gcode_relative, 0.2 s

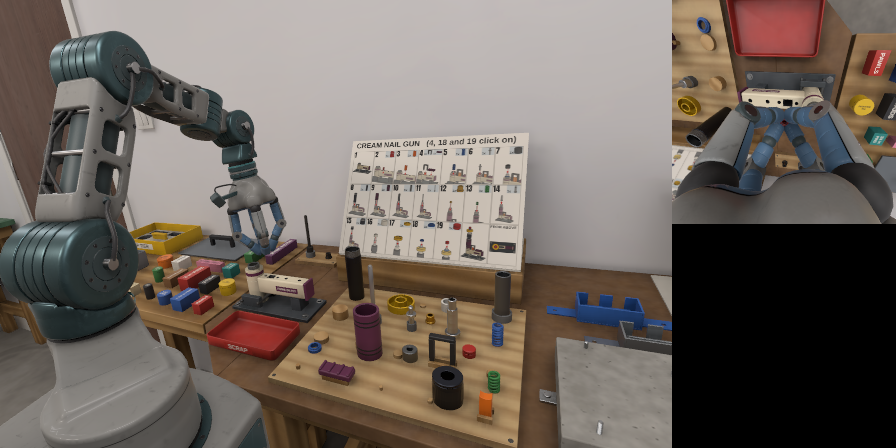R 535 117 142, -2 -13 -99, 77 64 -10, 7, tips 0 -12 157, 13 0 157, 0 13 157, -13 0 157. Base. Camera -156 -351 446, 88 37 -31, 35 -93 -11

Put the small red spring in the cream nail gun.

G91 G1 X0.6 Y-0.2 Z-3.4 A0.0 B0.0 C0.0 S0.0
